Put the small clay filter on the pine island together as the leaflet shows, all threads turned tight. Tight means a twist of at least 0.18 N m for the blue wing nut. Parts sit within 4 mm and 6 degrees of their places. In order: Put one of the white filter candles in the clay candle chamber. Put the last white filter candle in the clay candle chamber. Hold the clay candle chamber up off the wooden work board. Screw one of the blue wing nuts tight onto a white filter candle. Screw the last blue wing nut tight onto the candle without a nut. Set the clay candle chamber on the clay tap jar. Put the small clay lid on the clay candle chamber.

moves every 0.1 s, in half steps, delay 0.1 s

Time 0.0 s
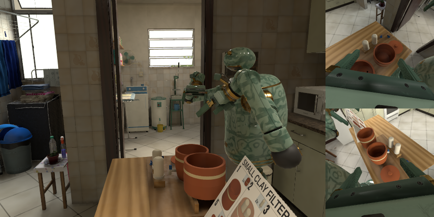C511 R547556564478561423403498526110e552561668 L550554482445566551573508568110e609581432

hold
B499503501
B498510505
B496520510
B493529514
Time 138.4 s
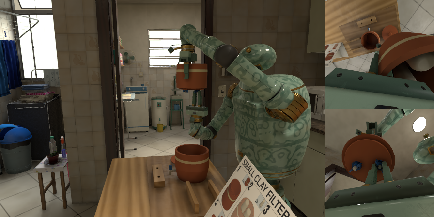C511 R549536548502400503574500432017e582613607 L535520535500600497541503591010e568495479

R504496500498614496500 L504490502506500499500
R504498500498614496500
R502500498498606498500e546520444
R502506498498566500500 L504490500
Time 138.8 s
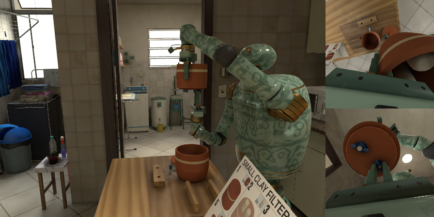C511 R550535548502400503494497400017e594620595 L535520535499600497541503591010e568495479

R502514498
hold
R504504500
hold
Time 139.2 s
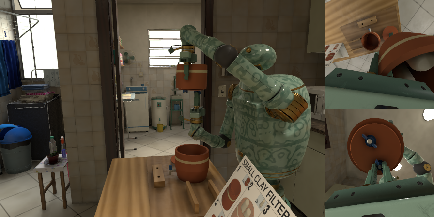C511 R549537548502400503465496406017e598621591 L535521535499600496541504591010e568496479

hold
R502504500500490500500
R504504500500452500500
R504502500502412502500
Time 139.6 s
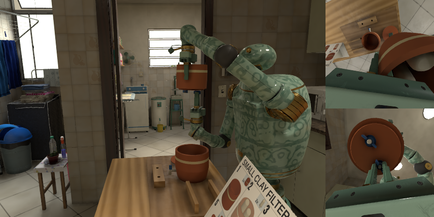C511 R549537548502400504472496404017e598621591 L535521534499600496541504591010e568496479

R504502500504392504500
R502502500504388504500
R502502500502388504500
R504502500502388502500
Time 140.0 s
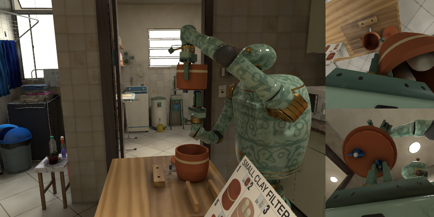C511 R549537548502400503548498412017e589617601 L535521535499600495541505591010e568495479

R504504500502388502500
R502504500502388504500
R502502500502388504500
R502502500502388504500
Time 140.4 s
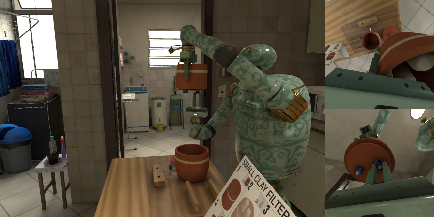C511 R550537548502400503597501476017e578610610 L535521535499600495541505591010e568495479

R502502500502388504500
R502504500502388504500
R502504500504388502500
R502502500504388502500
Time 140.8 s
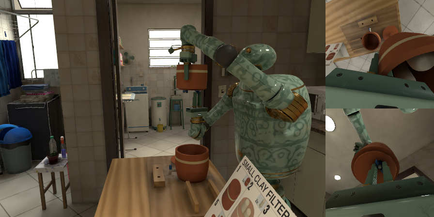C511 R550537548502400504583504556017e569601615 L535521534499600495541505591010e568495479

R502502500502388504500
R502504500502388504500
R502504500504388502500
R502502500504388502500
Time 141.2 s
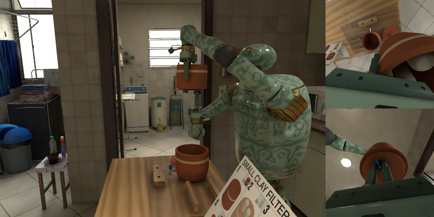C511 R550537548502400503514504599017e561592617 L535521534499600495541505591010e568495479

R502504500502388504500
R502504500502390504500
R502504500502390502500
R502504502504388502500
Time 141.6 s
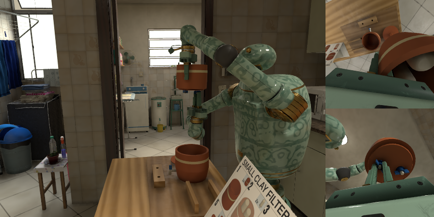C511 R550537548502400503436501577017e555583617 L535521534499600495541505591010e568495479

R502504500504388504500
R502504500502388504500
R502504500502388502500
R502504500504396502500
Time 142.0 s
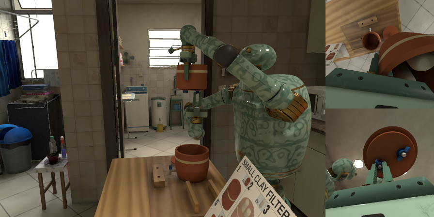C511 R550538548502400504400498504017e549573616 L535521535499600495541505591010e568495479

R502504500502436502500
R502504500502476500500
hold
hold
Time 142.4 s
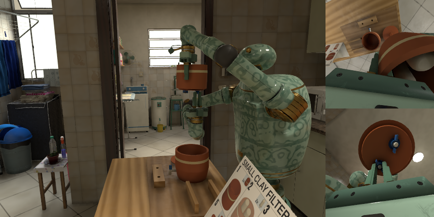C511 R549537548502400503406497466017e546568614 L535521534499600496541505591010e568495479

R504490500500500500500
R504484500500508500500
R502488502500546498500
R500496502498588496500
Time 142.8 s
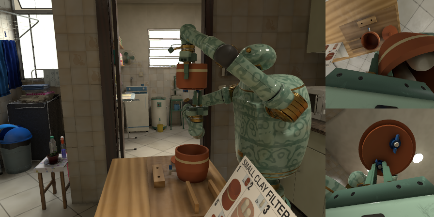C511 R550536548502400503404497473017e546567614 L535520534499600497541503591010e568495479

R502498500498606498500
R502498500498608498500
R502496500498608496500
R502498498498608496500e523540508
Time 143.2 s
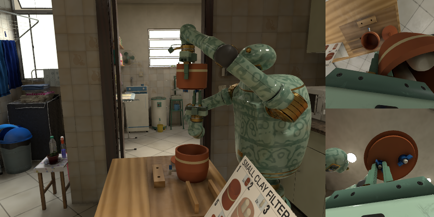C511 R549536548502400503414500550017e551576617 L535520535499600497541503591010e568495479

R504498498498608498500
R504498498498610498500
R502498500498608496500
R502498500498608496500
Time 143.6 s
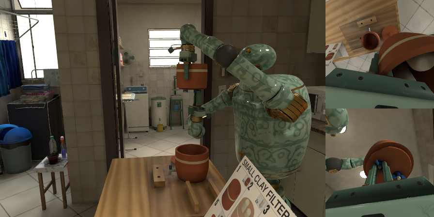C511 R550536548502400503480503598017e557586618 L535520535499600497541503591010e568495479

R504498500498608498500e530540497
R504498498498610498500
R502498498498610496500
R502498500498608496500
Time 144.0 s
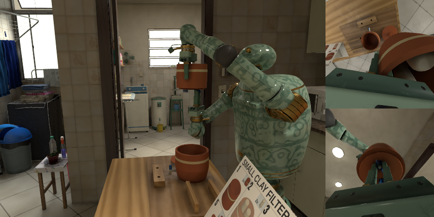C511 R549536548502400503559504580017e564596617 L535520535499600497541503591010e568495479

R504498500498608498500e538538486
R504498498498608498500
R502498498498608496500
R502498498498608496500
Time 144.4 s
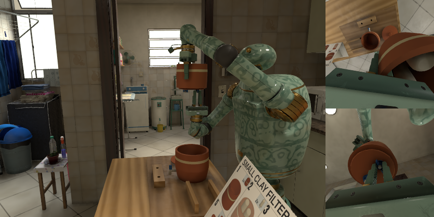C511 R549535548502400503599502510017e573605613 L535520535499600497541503591010e568495479

R504498498498608498500e545538468
R504498500498608498500
R502498500498608496500
R502498498498608496500
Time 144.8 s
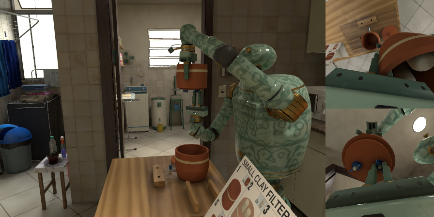C511 R549535548502400503574500433017e583614606 L535520535499600497541503591010e568495479

R504498498498608498500e547528448
R504498498498600498500
R502506500498562498500
R502514500
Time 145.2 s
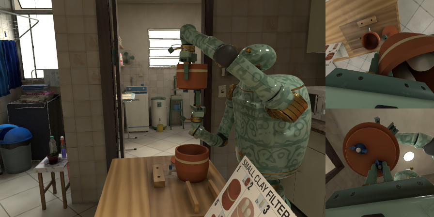C511 R550536548502400503507497400017e594620594 L535520534499600497541503591010e568495479

R502512498500502500500
hold
hold
hold
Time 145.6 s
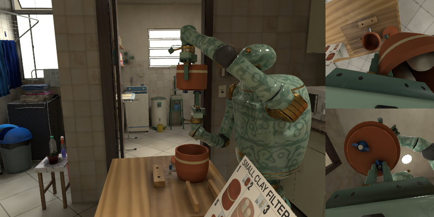C511 R549537548502400503502497400017e596621593 L535521535498600496541505591010e568496479

hold
R504502500500470502500
R504502500502424502500
R504502500502398502500
R504504500502390504500
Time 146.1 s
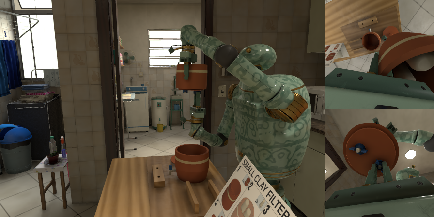C511 R550537548502400503528497404017e593620597 L535521534498600495541505591010e568495479

R502504500502388504500
R502502500502388504500
R502502500502388504500
R504502500502388504500
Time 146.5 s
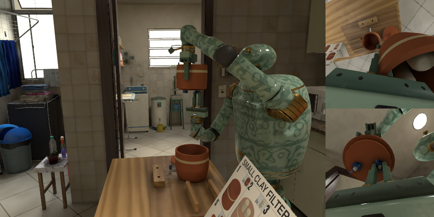C511 R550537548502400503589500455017e582613607 L535521534498600495541505591010e568495479

R502504500502390502500
R502504500502390502500
R502502500502388504500
R502502500504388504500
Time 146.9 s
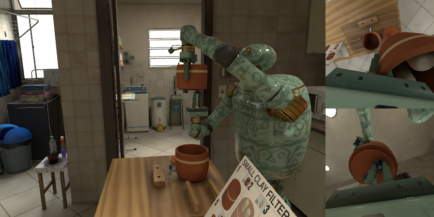C511 R550537548502400504594503534017e573605613 L535521534499600495541505591010e568495479

R502504500504390504500
R502504500502390502500
R502502500502388502500
R502502500502388504500
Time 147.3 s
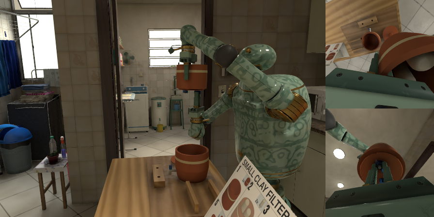C511 R550537548502400503538504592017e564596617 L535521534499600495541505591010e568495479

R502502500502390504500
R502504502504390504500
R502504502504390504500
R502502500502388502500
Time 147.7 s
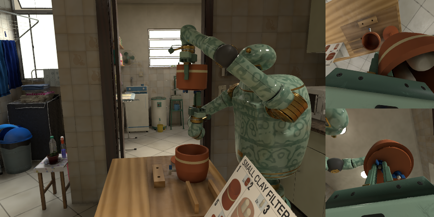C511 R550537548502400503458502591017e557587618 L535521535498600495541505591010e568495479

R502502500502388502500
R502504500502390502500
R502504500502390504500
R502502500504390504500
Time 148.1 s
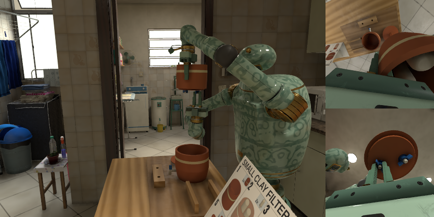C511 R550537548502400503405499530017e551577617 L535521535499600495541505591010e568495479

R502502500504390502500
R504504500504390502500
R502504500502418502500
R502504500502464502500
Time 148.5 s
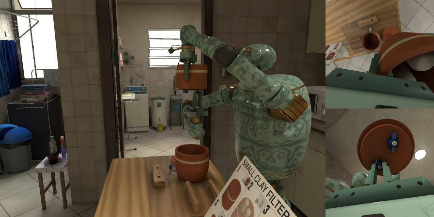C511 R550537548502400503413497450017e546568614 L535521535499600495541505591010e568495479

hold
R502504500500498500500
R504498500
R504494500
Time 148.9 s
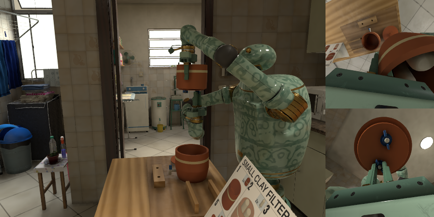C511 R549537548502400503422496437017e546566613 L535521535499600496541505591010e568496479

R502488500
R502488502500528500500
R502492500498574498500
R502496500498602496500
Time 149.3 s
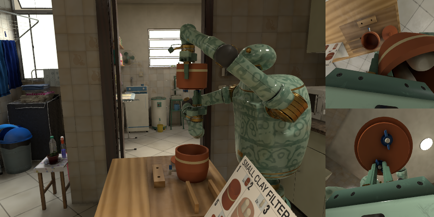C511 R550535548502400503417497444017e546566614 L535520534500600497541503591010e568495479

R502496500498608496500
R502496500498608498500
R502496500498610498500
R502496500498610498500
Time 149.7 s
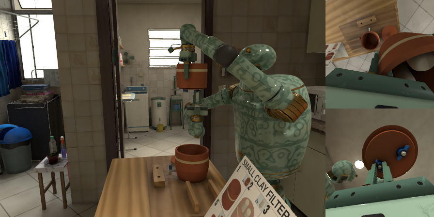C511 R550535548502400503402499521017e550575617 L535520535500600497541503591010e568495479

R504496500496608498500e524540504
R504496500496608496500
R502496498498608496500
R502496498498608496500
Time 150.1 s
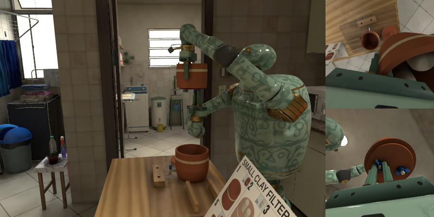C511 R550535548502400503450502587017e556585618 L535520535500600497541503591010e568495479

R504496500498608498500
R504496500498608498500e531540495
R502496498498608496500
R502496498498608496500
